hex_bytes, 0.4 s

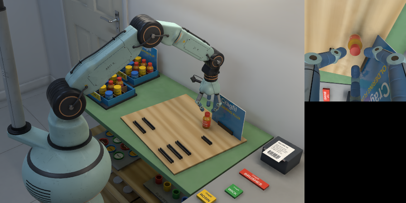R 252 943 1377, 1 100 1, 94 -1 34, 37, tips 0 -27 146, 23 14 147, -22 13 146. Base. Camera 1064, 0 55 83, 100 0 0

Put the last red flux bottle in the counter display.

80D7F390D800800800BCB800800800800800800800800800800800800
